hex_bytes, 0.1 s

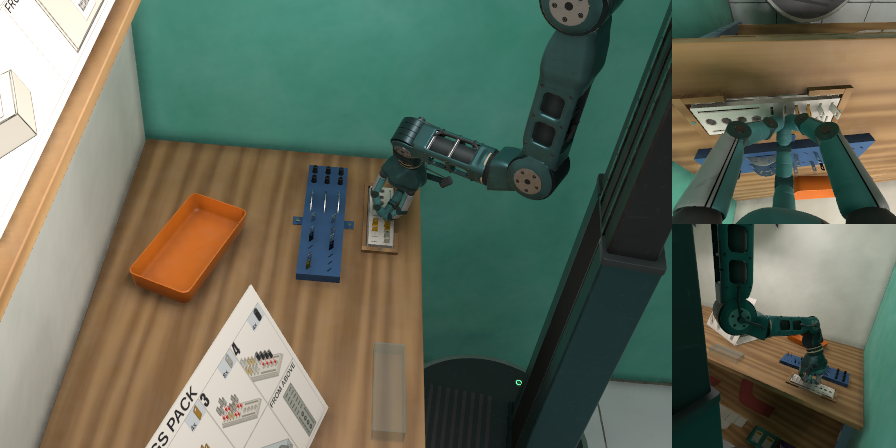R 187 1254 1319, -27 96 -9, -53 -22 -82, 0, tips 0 -8 152, 7 4 153, -5 3 151. Base. Camera 1292, 4 70 71, 100 -6 0

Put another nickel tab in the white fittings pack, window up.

800800800800800800FFF800800800800800800800800800800800800
